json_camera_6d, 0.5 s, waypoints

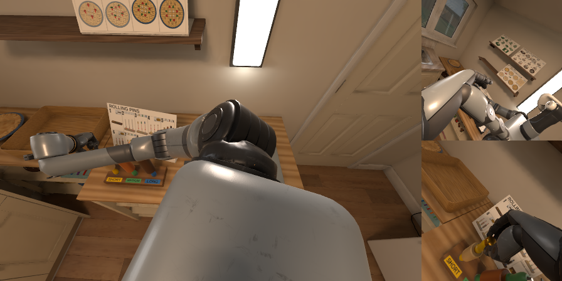R -522 48 668, 0 59 81, -24 -79 57, 18, tips 16 29 123, 25 63 124, 6 62 124, -14 43 56. L -206 254 -185, 55 -50 66, 82 46 -33, 96, tips 17 13 122, 29 -106 123, 6 -107 125, -18 -107 121. Base. Head -71 54. Camera 835, 0 -59 -81
{"right": {"position": [-0.522, 0.048, 0.668], "rotation": [-0.970, 0.199, -0.140, -0.243, -0.786, 0.569], "gripper": 0.018, "thumb": [0.016, 0.029, 0.123], "index": [0.025, 0.063, 0.124], "middle": [0.006, 0.062, 0.124], "ring": [-0.014, 0.043, 0.056]}, "left": {"position": [-0.206, 0.254, -0.185], "rotation": [0.143, -0.728, -0.670, 0.822, 0.465, -0.330], "gripper": 0.096, "thumb": [0.017, 0.013, 0.122], "index": [0.029, -0.106, 0.123], "middle": [0.006, -0.107, 0.125], "ring": [-0.018, -0.107, 0.121]}, "base": [0.000, 0.000, 0.000], "head": [-1.247, 0.942]}

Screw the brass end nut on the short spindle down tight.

{"right": {"position": [-0.522, 0.048, 0.668], "rotation": [-0.990, 0.114, -0.079, -0.139, -0.802, 0.581], "gripper": 0.003, "thumb": [0.022, 0.058, 0.112], "index": [0.024, 0.047, 0.119], "middle": [0.006, 0.047, 0.117], "ring": [-0.013, 0.042, 0.057]}, "left": {"position": [-0.206, 0.254, -0.185], "rotation": [0.143, -0.728, -0.670, 0.822, 0.465, -0.330], "gripper": 0.096, "thumb": [0.017, 0.013, 0.122], "index": [0.029, -0.106, 0.123], "middle": [0.006, -0.107, 0.125], "ring": [-0.018, -0.107, 0.121]}, "base": [0.000, 0.000, 0.000], "head": [-1.245, 0.940]}
